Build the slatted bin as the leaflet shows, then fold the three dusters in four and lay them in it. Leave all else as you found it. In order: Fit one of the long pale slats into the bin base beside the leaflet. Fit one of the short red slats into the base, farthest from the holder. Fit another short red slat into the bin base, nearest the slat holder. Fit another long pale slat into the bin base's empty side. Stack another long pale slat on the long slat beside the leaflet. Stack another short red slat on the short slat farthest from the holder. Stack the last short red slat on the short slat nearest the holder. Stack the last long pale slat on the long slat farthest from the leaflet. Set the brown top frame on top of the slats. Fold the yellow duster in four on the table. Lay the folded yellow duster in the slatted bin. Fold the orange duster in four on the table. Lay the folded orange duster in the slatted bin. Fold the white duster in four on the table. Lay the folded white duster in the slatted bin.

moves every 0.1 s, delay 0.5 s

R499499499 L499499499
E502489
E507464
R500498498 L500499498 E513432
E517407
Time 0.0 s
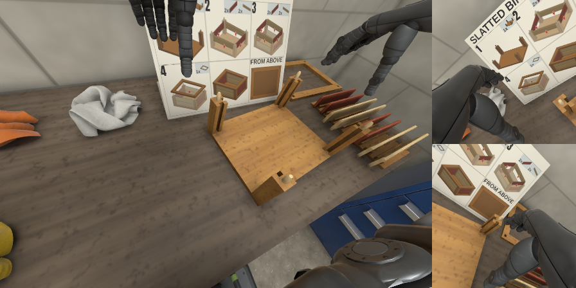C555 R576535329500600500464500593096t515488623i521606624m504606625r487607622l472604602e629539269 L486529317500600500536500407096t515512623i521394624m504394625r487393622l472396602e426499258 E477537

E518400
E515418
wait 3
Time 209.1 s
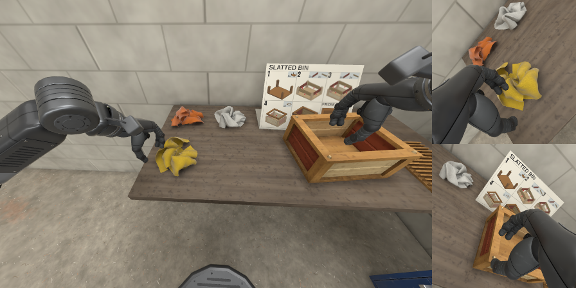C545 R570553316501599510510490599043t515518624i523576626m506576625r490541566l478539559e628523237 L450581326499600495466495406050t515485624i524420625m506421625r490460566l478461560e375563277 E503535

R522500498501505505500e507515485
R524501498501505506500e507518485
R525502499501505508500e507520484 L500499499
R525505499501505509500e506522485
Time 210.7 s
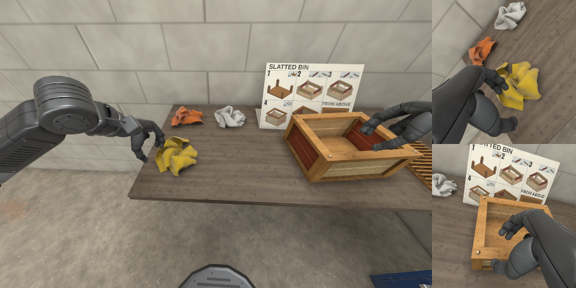C545 R594563318462591515528496596043t515518624i523576626m506576625r490541566l478539559e635559225 L449581326499600495466495406050t515485624i524420625m506421625r490460566l478461560e375563277 E503535

R445502523503484506500e484514545
R440498521503483503500e482506547
R436495518504482501500e480500548
R434492514504482498500e478493549
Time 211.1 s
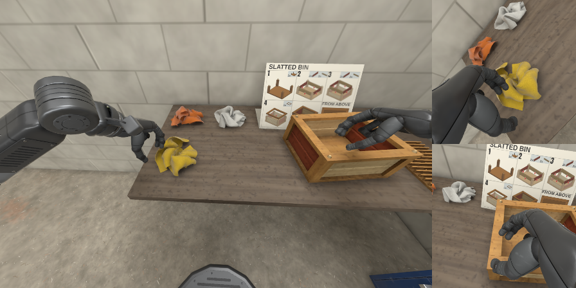C545 R583569327445583509515498599043t515518624i523576626m506576625r490541566l478539559e632572238 L450581326498600495466495406050t515485624i524420625m506421625r490460566l478461560e375562276 E503535

R433491510505482496500e476487548
R435491506505482494500e475481545
R437491503505483493500e474476541
R440491500506484491500e473472538
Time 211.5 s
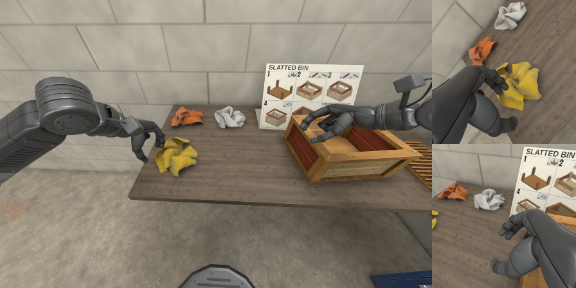C545 R561570336439579499492495600043t515518624i523576626m506576625r490541566l478539559e625576257 L450581326498600495466495406050t515485624i524420625m506421625r490460566l478461560e375562276 E503535

R445492497507485489500e473469534
R451494496507486488500e474467529
R456495495507487487500e474465525
R462497495507489487500e473464521
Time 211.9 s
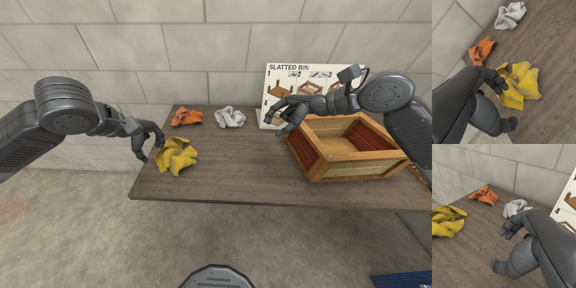C545 R536567340446583488466491594043t515518624i523576626m506576625r490541566l478539559e615569275 L450581326498600495466495406050t515485624i524420625m506421625r490460566l478461560e375562276 E503535

R467498495507491487500e476466516
R473499496507492488500e477466512
R479500496506493488500e479470509
R483499497506494489500e481471506
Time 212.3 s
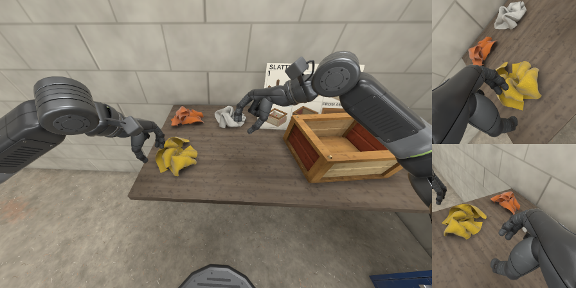C545 R515565339462591486447491584043t515518624i523576626m506576625r490541566l478539559e605556287 L450581326499600495466495406050t515485624i524420625m506421625r490460566l478461560e375562276 E503535

R487500498506496490500e483474504
R490500499505497492500e485479503
R493499499504497493500e487483502
R496499499503498494500e491488501
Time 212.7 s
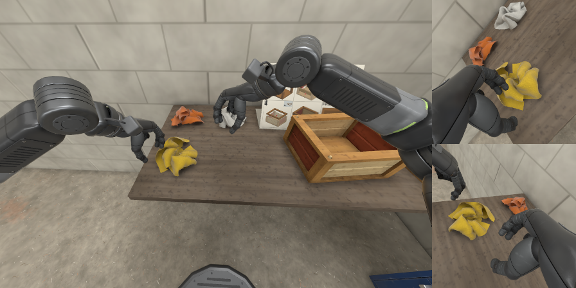C545 R503565338481598491435494576043t515518624i523576626m506576625r490541566l478539559e596542292 L450581326499600495466495406050t515485624i524420625m506421625r490460566l478461560e375562276 E503535

R498499499503498496500e493489500
R499500499502499498500
R500499499
hold
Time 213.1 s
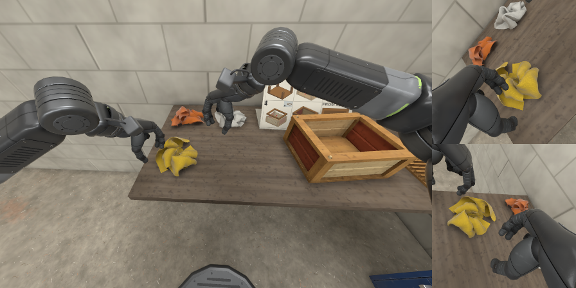C545 R498566338494600497430498571043t515518624i523576626m506576625r490541566l478539559e590533294 L450581326499600495466495406050t515485624i524420625m506421625r490460566l478461560e376562276 E503535

hold
hold
hold
R502499499
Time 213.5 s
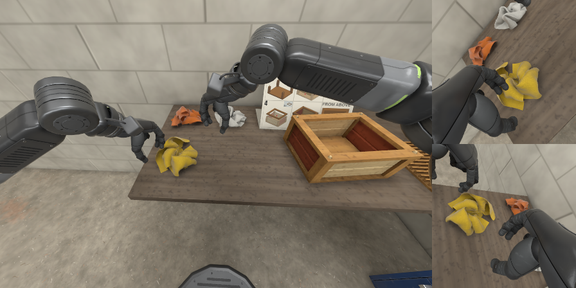C545 R497566338500600500428500570043t515518624i523576626m506576625r490541566l478539559e588530294 L450581326499600495466495406050t515485624i524420625m506421625r490460566l478461560e376562276 E503535

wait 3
R495503504502503501500t500502500i500498500m500499500 L494497498501503500500
R489508511504507503500t500508499i500495499m500496499r500500499l501500499 L486495498501505500500
R481515519507511504500t500502500i500498500m500499500r500499500l501500500 L476492498501508500500
R476520524509514506500t500499500i500501500m500499500 L470490499501511499500
